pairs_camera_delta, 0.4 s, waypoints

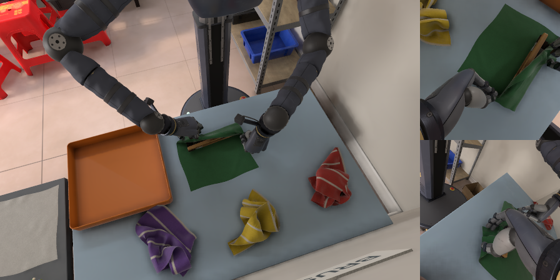R -82 -22 939, 4 44 90, 89 -42 17, 36, tips 15 21 125, 23 72 125, 6 73 126, -10 40 66, -21 40 59. L 130 -10 919, -17 -24 96, 14 -97 -21, 0, tips 14 -41 125, 24 -46 124, 7 -49 126, -10 -43 56, -22 -42 51. Base. Camera 847, -3 -45 -89

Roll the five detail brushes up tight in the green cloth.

R: grip=-1 thumb thumb_x=+0 thumb_y=+0 thumb_z=+0 index index_x=+0 index_y=+0 index_z=+0 middle middle_x=+0 middle_y=-1 middle_z=+0 ring ring_x=+0 ring_y=+0 ring_z=+0 little little_x=-1 little_y=+0 little_z=+0 | L: position x=+0 y=+0 z=+0 thumb thumb_x=+2 thumb_y=-12 thumb_z=-5 index index_x=-2 index_y=+4 index_z=-1 middle middle_x=-1 middle_y=+7 middle_z=-4 ring ring_x=+0 ring_y=+0 ring_z=+0 little little_x=+0 little_y=+0 little_z=+0 | base forward=+0 left=+0 turn_left=+0.0
